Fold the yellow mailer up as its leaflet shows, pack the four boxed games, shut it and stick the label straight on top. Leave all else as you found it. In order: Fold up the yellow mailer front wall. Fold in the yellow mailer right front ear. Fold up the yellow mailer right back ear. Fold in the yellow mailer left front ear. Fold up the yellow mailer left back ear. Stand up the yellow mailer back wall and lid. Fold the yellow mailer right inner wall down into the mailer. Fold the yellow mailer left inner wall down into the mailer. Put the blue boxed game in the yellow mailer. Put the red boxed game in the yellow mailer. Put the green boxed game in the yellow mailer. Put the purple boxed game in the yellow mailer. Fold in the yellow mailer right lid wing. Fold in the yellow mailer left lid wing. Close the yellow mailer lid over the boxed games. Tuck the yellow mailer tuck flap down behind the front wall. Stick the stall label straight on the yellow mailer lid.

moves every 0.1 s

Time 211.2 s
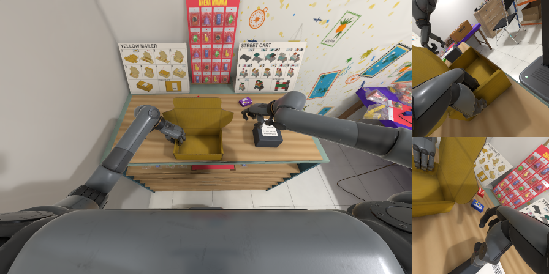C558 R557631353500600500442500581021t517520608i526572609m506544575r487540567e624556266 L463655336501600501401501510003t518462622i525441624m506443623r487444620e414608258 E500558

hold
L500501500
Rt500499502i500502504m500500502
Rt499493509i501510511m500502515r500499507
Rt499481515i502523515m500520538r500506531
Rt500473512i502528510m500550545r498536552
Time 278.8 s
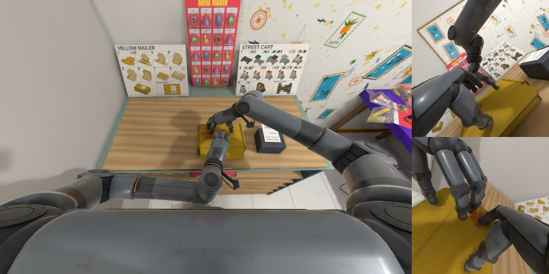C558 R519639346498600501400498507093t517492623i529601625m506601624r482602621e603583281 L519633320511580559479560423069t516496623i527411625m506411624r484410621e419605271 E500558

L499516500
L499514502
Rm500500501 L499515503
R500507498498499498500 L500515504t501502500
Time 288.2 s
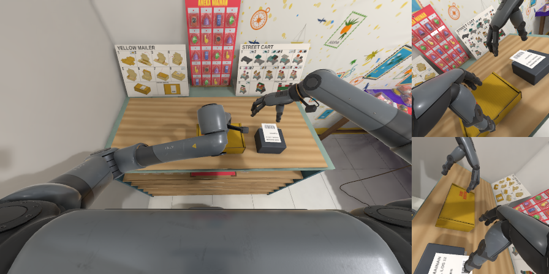C558 R568615350500600500408500540094t517491623i529602625m506602625r482602621e625561261 L522618327513599493479495402084t517504623i528403625m506403625r483403621e426598285 E500558

B500500507
B500500515
R500500500 B500500525
R499500500 B500500533
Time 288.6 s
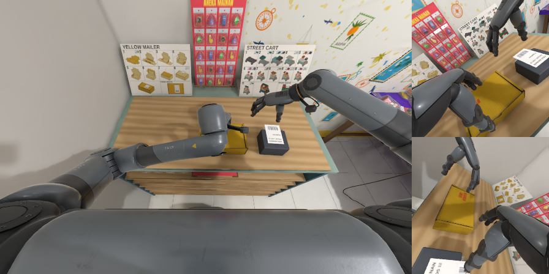C558 R568615350500600500408500540094t517491623i529602625m506602625r482602621e624561261 L521618327513599493479495402084t517504623i528403625m506403625r483403621e426598285 E500558

L498500500 B500500541
R498499501 B500500547
L499500500 B500500553
R499500500 B500500558
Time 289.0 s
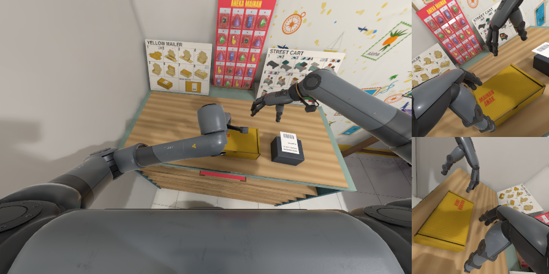C558 R568615350500600500408500540094t517491623i529602625m506602625r482602621e624561261 L521618327513599493479495402084t517504623i528403625m506403625r483403621e426598284 E500558

B500500564
L499500500 B500500569
B500500574
B500500578
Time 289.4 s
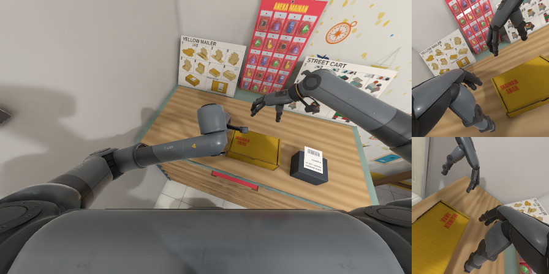C558 R568615350500600500408500540094t517491623i529602625m506602625r482602621e624561261 L521618327513599493479495402084t517504623i528403625m506403625r483403621e426598284 E500558

B500500580
R499500500 B500500582
B500500583
B500500584
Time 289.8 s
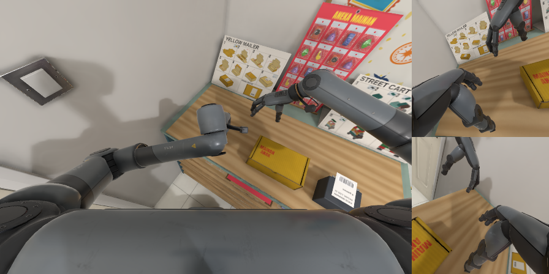C558 R568615350500600500408500540094t517491623i529602625m506602625r482602621e624561261 L521618327513599492479495402084t517504623i528403625m506403625r483403621e426598284 E500558

B500500583
B500500582
B500500580
B500500577
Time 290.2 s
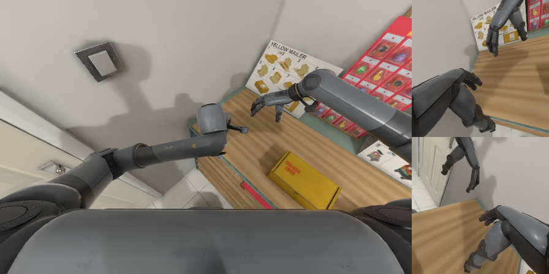C558 R568615350500600500408500540094t517491623i529602625m506602625r482602621e624561261 L521618327513599492479495402084t517504623i528403625m506403625r483403621e426598284 E500558

B500500573
B500500568
B500500563
B500500557
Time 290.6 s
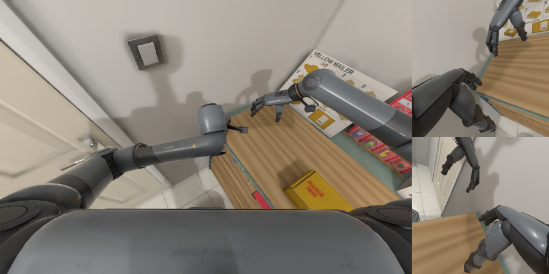C558 R568615350500600500408500540094t517491623i529602625m506602625r482602621e625561261 L521618327514599492479495402084t517504623i528403625m506403625r483403621e426598284 E500558

R501499499 B500500551
B500500544
B500500537
B500500529
